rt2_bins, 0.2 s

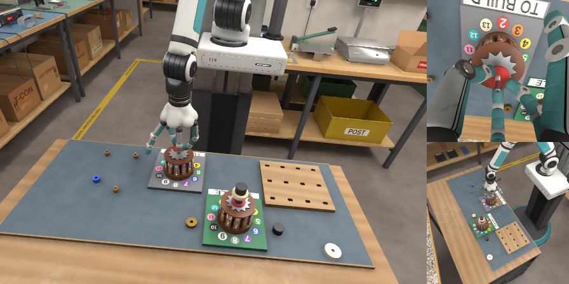R 466 -122 132, 0 0 -100, 70 72 0, 22, tips 0 -19 146, 90 -29 145, 11 16 147, -11 16 147, -90 -30 145. Base. Camera 1102 -19 639, -80 0 -60, -6 99 8

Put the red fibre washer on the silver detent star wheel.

0 128 128 124 128 128 128 243 128 128 128 128 128 128 128 128 128 128 128 128 128 128 128 128 128 128
